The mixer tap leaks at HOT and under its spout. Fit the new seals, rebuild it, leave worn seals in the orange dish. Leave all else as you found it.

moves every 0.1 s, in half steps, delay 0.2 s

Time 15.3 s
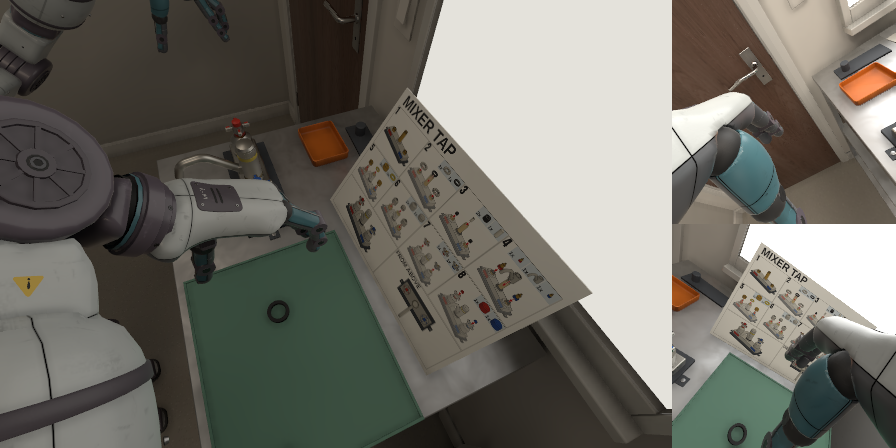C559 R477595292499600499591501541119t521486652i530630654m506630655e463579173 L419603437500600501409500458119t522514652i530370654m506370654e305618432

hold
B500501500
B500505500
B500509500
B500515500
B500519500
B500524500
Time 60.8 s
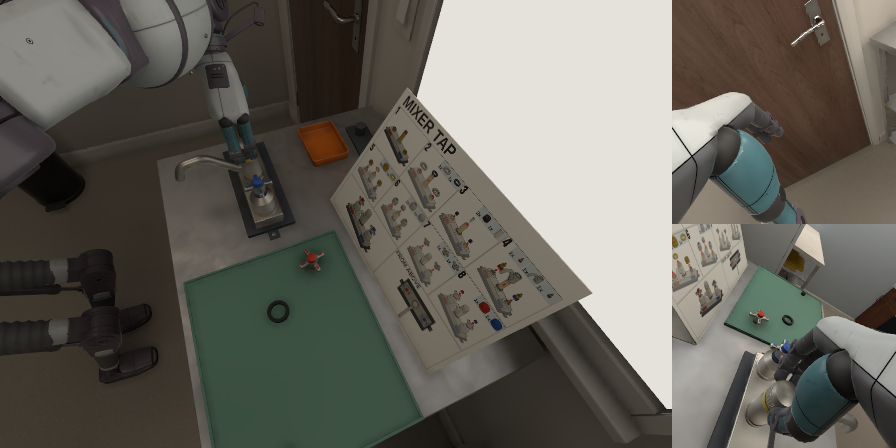C559 R456619367499600500530501405033t522531653i534584654m509585655e430539286 L392603496500600501409500459119t522514652i530370654m506370654e278619491

R500500498502380500500t501519495i499491498m500489497e512530385
R500500498502380500500e528578368
R502500498502382500500e535616359
R502500498504382499500m500489496
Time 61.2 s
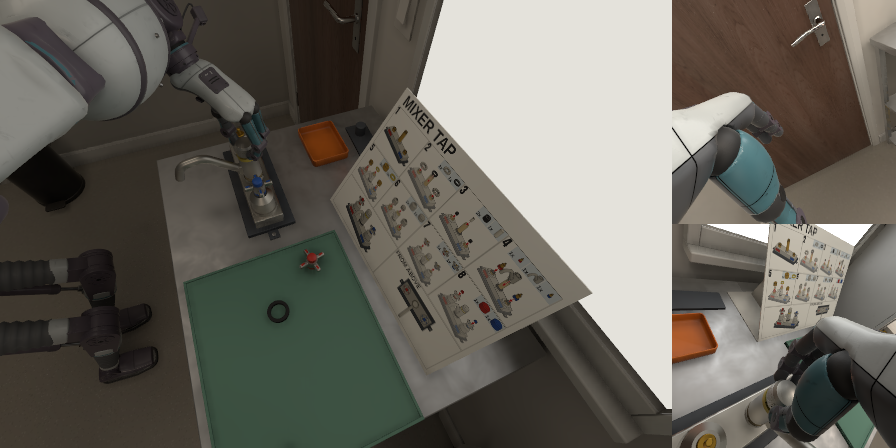C559 R456620367499600499590501457031t522532653i534583654m508584654e430539270 L392603496500600501409500459119t522514652i530370654m506370654e278618491

R502498498504388499500
R502498498504394499500e487558393
R502498498504402501500
R502498498504410501500
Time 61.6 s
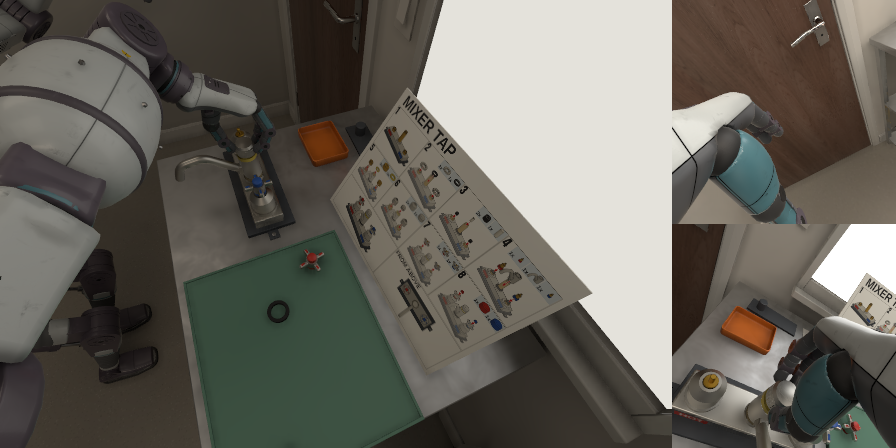C559 R456620367500600498590501544031t522532653i534583654m509584654e434560240 L392603496500600501409500459119t522514652i530370654m506370654e278618491

R502498498504416501500e493544453
R502498500502420502500
R504498499502420502500t500520495
R504498499502422502500e508538499
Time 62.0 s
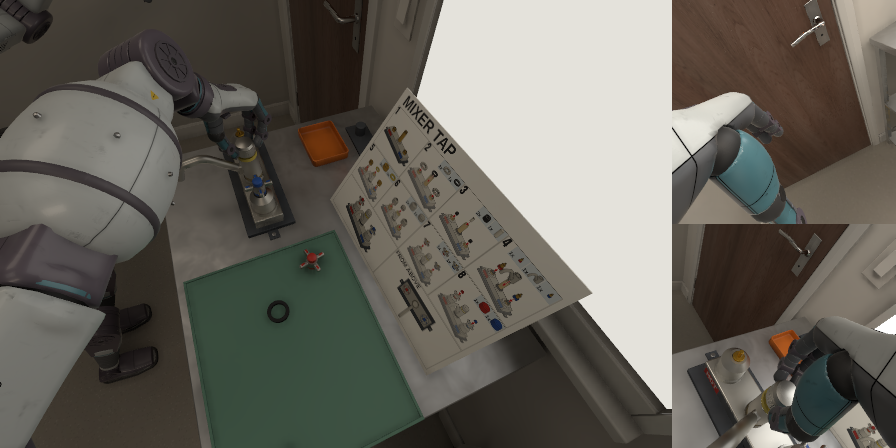C559 R456620367501600498549501587031t522532653i534583654m509584654e432569230 L392603496500600501409500459119t522514652i530370654m506370654e278618491

R504498499502420502500
R502498500500418502500
R502500502501416504500e525538545
R502500502499410504500
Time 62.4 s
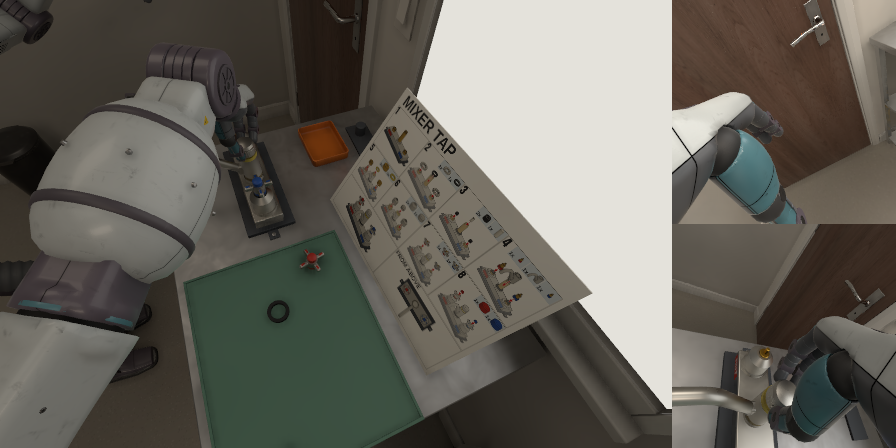C559 R456620366502600499501501600031t522532653i534583654m509584654e434574230 L392603496500600501409500458119t522514652i530370654m506370654e278619491

R502500502498402502500e531526580
R500500502498414502500t499519495
R500500502498452502500
R500500502498484502500
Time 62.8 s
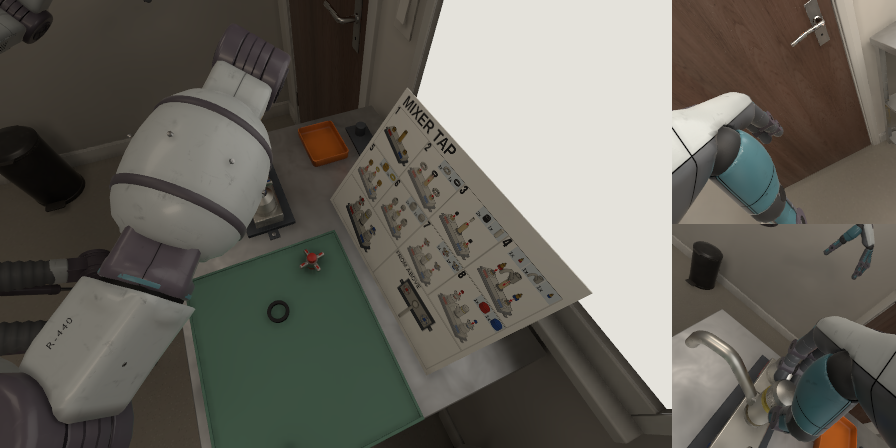C559 R456619366501600500441500581031t522532653i534583654m509584654e439582241 L392603496500600501409500458119t522514652i530370654m506370654e278618491

hold
hold
Rt499515496i499493498m500492497
R500500502498506500500t500506499i499497499m500497499
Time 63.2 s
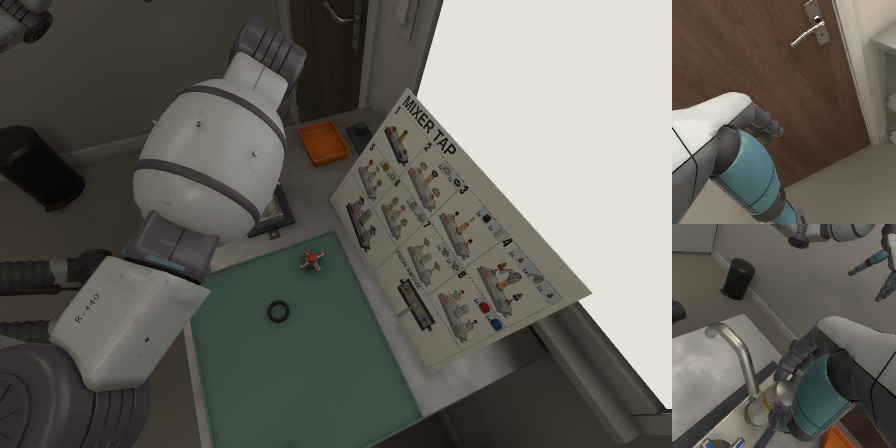C559 R456619366501600500431500572031t522532653i534583654m509584654e441583247 L392603496500600501409500459119t522514652i530370654m506370654e278618491

R500500502500512500500t500499500i500501500m500501500
R500500502500524500500
R500500500500552502500i500501500m500501500e485484454
R500500500500580502500t500500499i500501500m500501500
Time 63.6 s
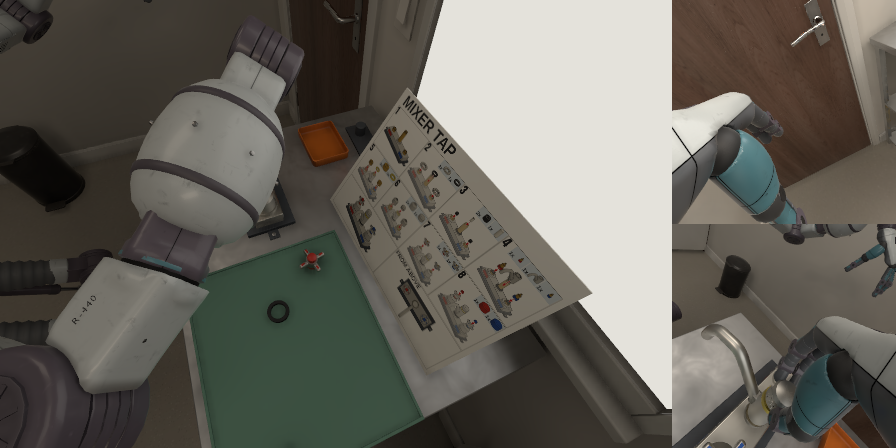C559 R456619367501600500435501576034t522530653i534584654m509585655e441583246 L392603496500600501409500458119t522514652i530370654m506370654e278618491

R500498498502592500500t500499500i500503500m500503500
R498496498504588499500t500498500i500503500m500503500e470462438
R498496500504584499500
R498498500502582500500
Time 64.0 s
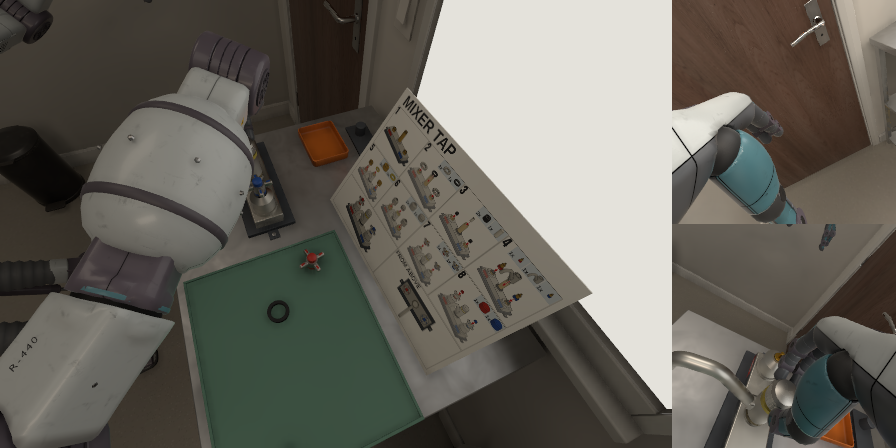C559 R456620367500600498482502598038t521529653i534587654m509587655e437579236 L392603496500600501409500458119t522514652i530370654m506370654e278618491

R500500500502580500500
R500500500502580500500i499500500
R498500500502582500500e504494512
R498500502500586498500e519520533
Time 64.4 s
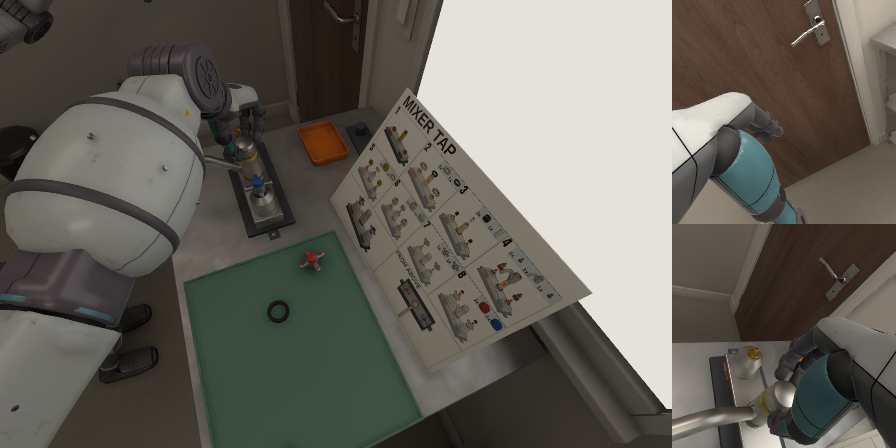C559 R456619367499600499538501592040t521528653i534588654m509589655e432570229 L392603496500600501409500458119t522514652i530370654m506370654e278619491

R500502502500590498500
R500504502500596498500
R500500502498604498500
R500500502498612500500e521458608
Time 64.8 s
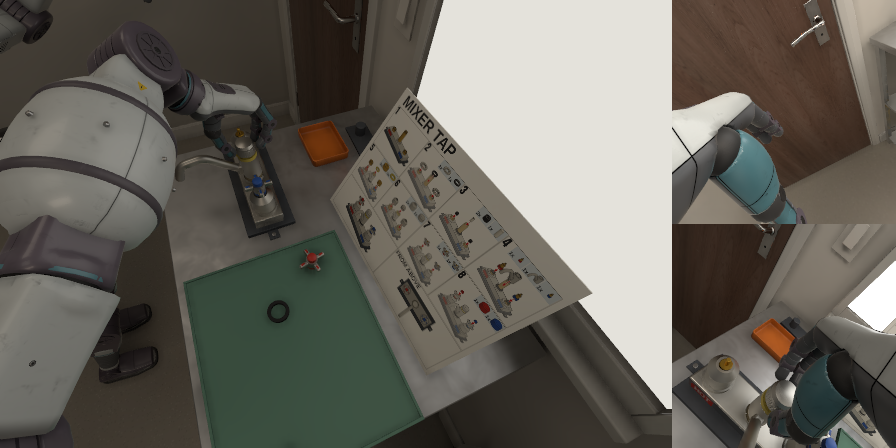C559 R456619367499600501584501554040t521528653i533588654m509589655e435571234 L392603496500600501409500458119t522514652i530370654m506370654e278619491

R500498502498616500500
R500500502496618501500e508444626
R500502502494620501500e490414629
R500498502494620501500e473396626
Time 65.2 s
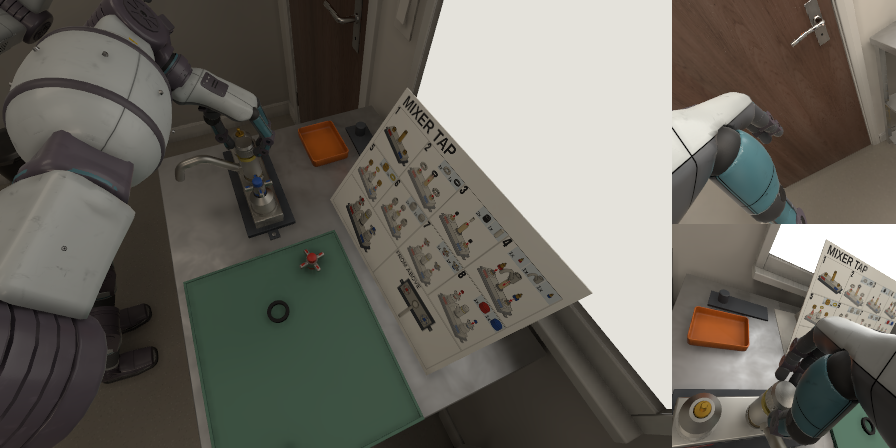C559 R456620367498600503595503470040t521528653i533588654m509589655e439562259 L392603496500600501409500458119t522514652i530370654m506370654e278618491

R498496500494620499500e464402619
R498498500496620501500e460416609
R500498500496618501500e464436593
R502496500498584500500
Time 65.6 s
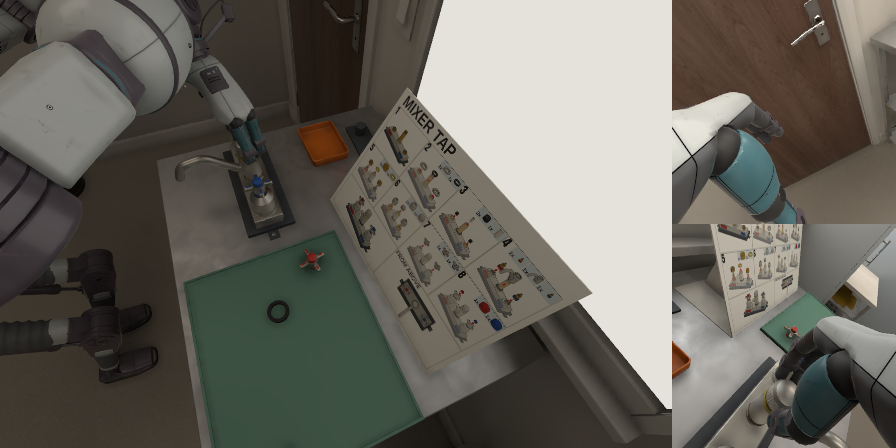C559 R456620367500600502542502409040t521528653i533588654m509589655e433543281 L392603496500600501409500458119t522514652i530370654m506370654e279619491

hold
R502500498498508502500
hold
hold
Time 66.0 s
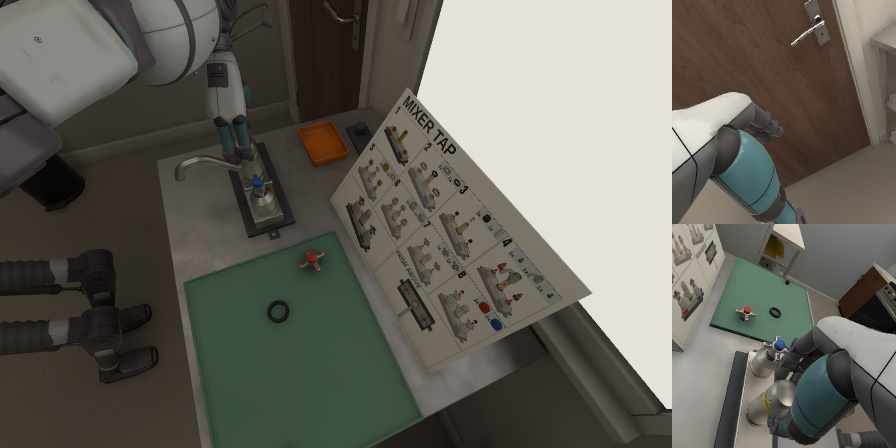C559 R456619367501600501506501400040t521528653i533588654m509589655e430540288 L392603496500600501409500459119t522514652i530370654m506370654e278619491

R498500502500498500500t500502500i500498500m500497500
R500500500500496500500t500505500i500496500m500495500
R500500500500488500500t500504500i500496500m500495500
R500500500500476500500t500503501i500495500m501500500
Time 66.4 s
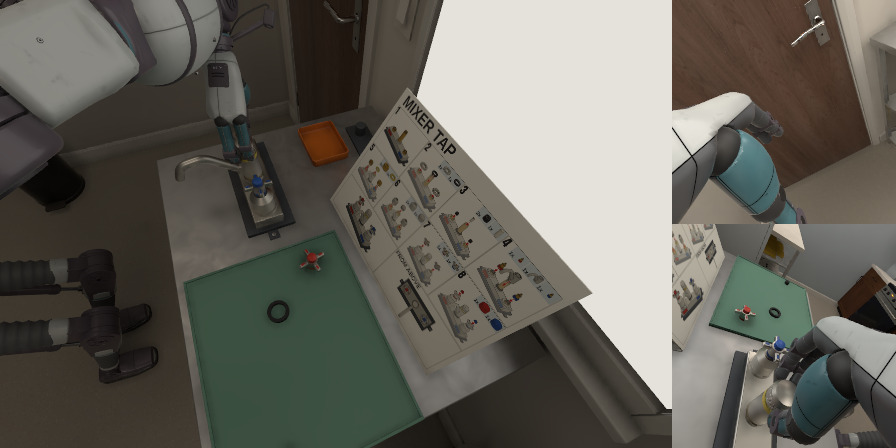C559 R456619367500600501507501400036t521530653i533586654m509586655e430540288 L392603496500600501409500458119t522514652i530370654m506370654e278619491

R500500500500440500500t500499500i501500500m500499499e494484473
R500500498500406498500t501506498i500497499m500495498
R498498498500386498500t501515496i499493498m499491497e494484422
R498498498500380498500t501521495i498491498m500489497
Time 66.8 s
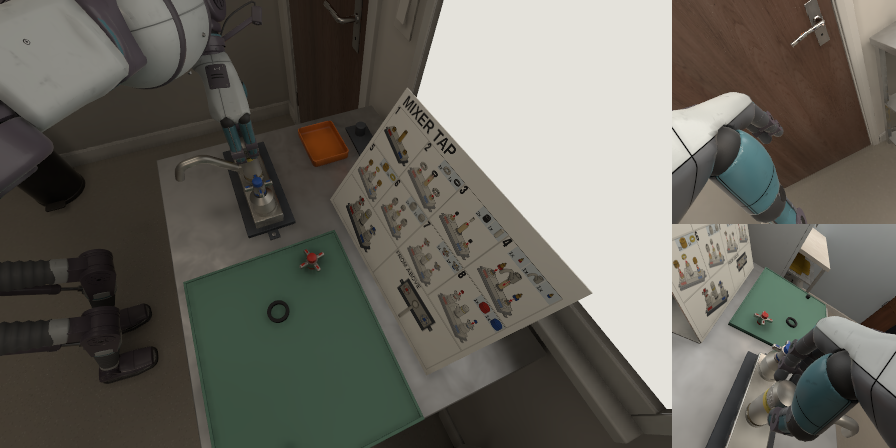C559 R456619367499600500535501406035t521530653i534585655m509586655e430539286 L392603496500600501409500459119t522514652i530370654m506370654e278619491

R498498498502380500500e518546380
R500498498502380500500i499491498m500490497e533594363
R502498498502380500500m500489496e530616358
R502498498504382499500
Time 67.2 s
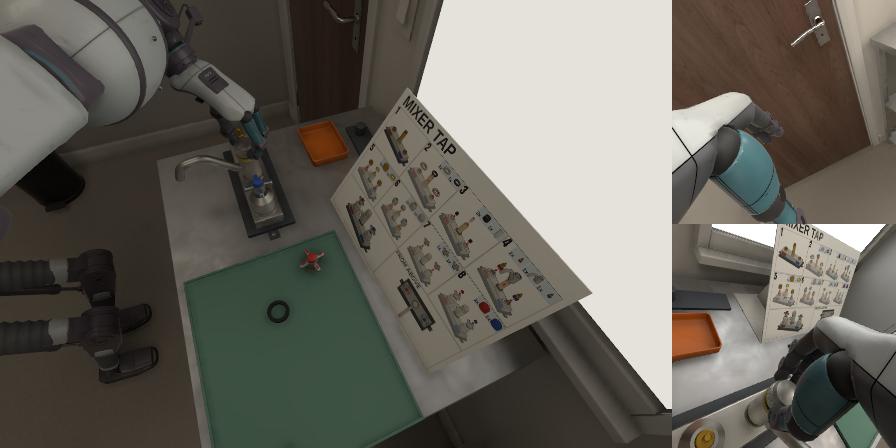C559 R456619367499600499596501472031t523533653i533584654m509584655e433546261 L392603496500600501409500459119t522514652i530370654m506370654e278619491

R502498498504388499500t500519495
R502498498504396499500e486554397
R502498498504404499500
R502498498504412501500
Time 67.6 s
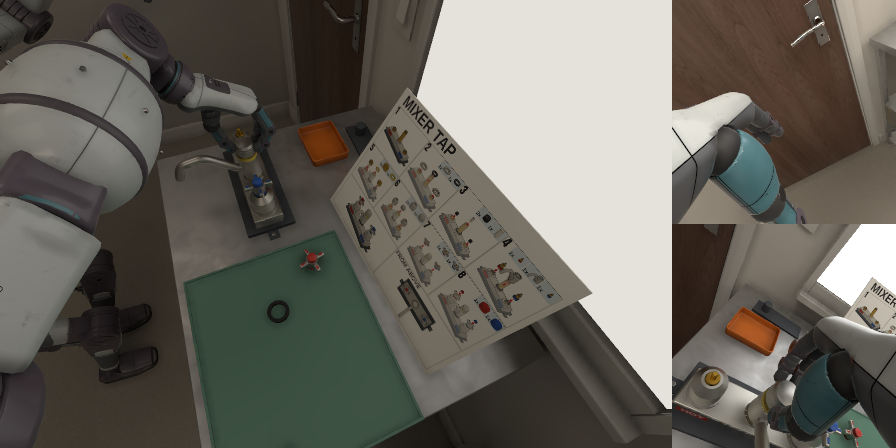C559 R456619367500600498588501548031t523532653i534583654m509584654e433561239 L392603496500600501409500459119t522514652i530370654m506370654e278619491

R504498497502416502500e493540455
R502498500502418502500
R502498500502420502500
R504498499502422502500e510542500
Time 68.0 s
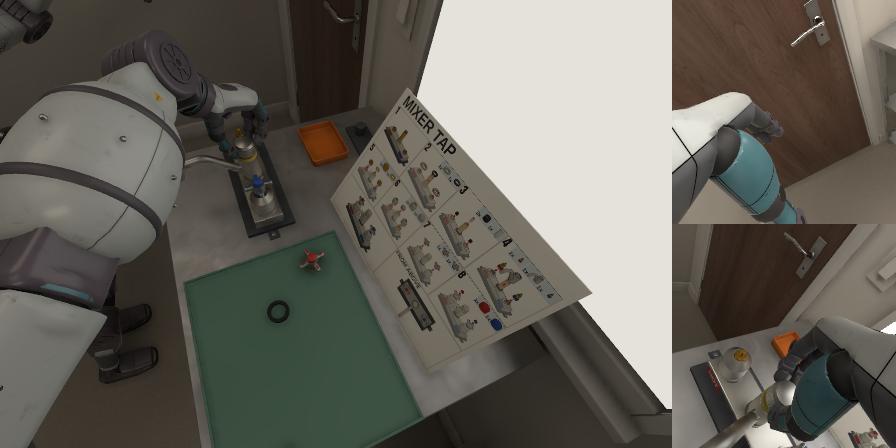C559 R456619367500600498551501586031t523532653i534583654m509584654e432567231 L392603496500600501409500458119t522514652i530370654m506370654e278619491

R504498499502420502500
R502498500502416502500t498519495m499490497e521540533
R502498500500414502500
R502498500498408502500e528532564
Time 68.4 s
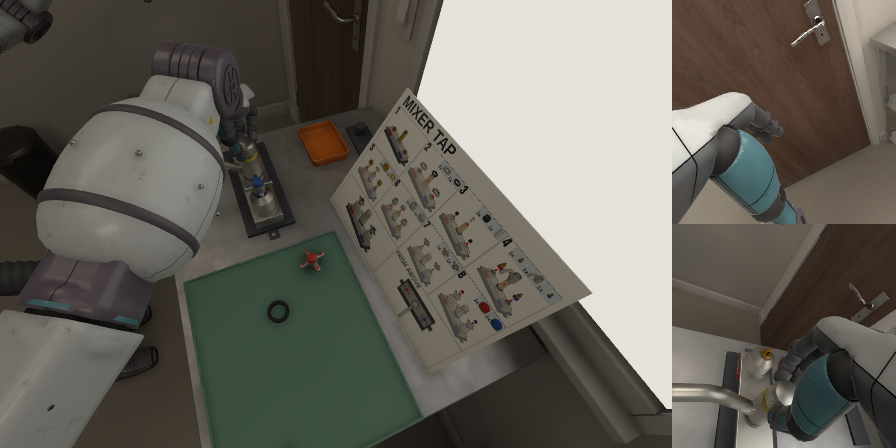C559 R456619366501600499498501600031t523532653i534583654m509584654e434575231 L392603496500600501409500458119t522514652i530370654m506370654e278619491

R502500500498400502500
R502498502500422502500e523516569
R502498502500462502500
hold
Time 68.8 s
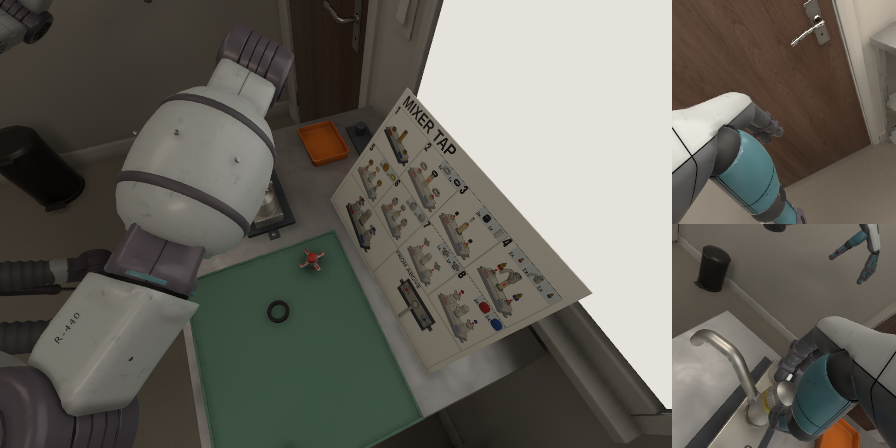C559 R456619366501600500437500578031t521532653i534583654m508584655e439583242 L392603496500600501409500458119t522514652i530370654m506370654e278619491

R500498500498500500500
hold
hold
Rt499517496i499492498m500491497
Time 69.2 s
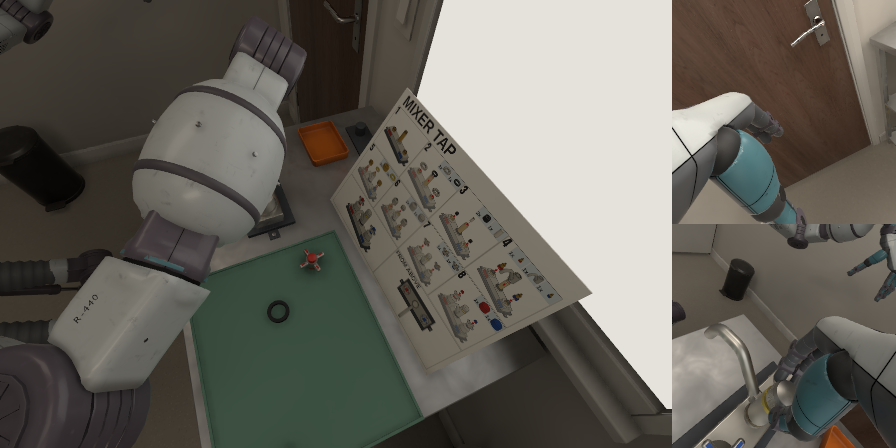C559 R456619366500600500431500572031t522532653i534583654m508584655e441583247 L392603496500600501409500458119t522514652i530370654m506370654e278619491

R500500502500504500500t500508498i500496499m500496498
R500500502500510500500t500499500i500501500m500500501
R500498500500518500500m500501500
R500500500500548500500
